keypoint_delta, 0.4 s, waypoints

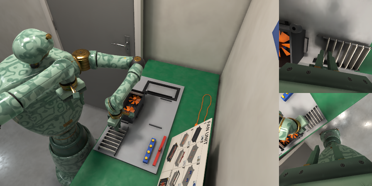R -289 625 547, 1 100 0, -68 1 -73, 40. L -129 869 587, 0 100 0, -37 0 -93, 13. Camera 918, 0 71 71, 100 1 0

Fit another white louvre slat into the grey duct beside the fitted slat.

R500500500 L500510500500500500500500500
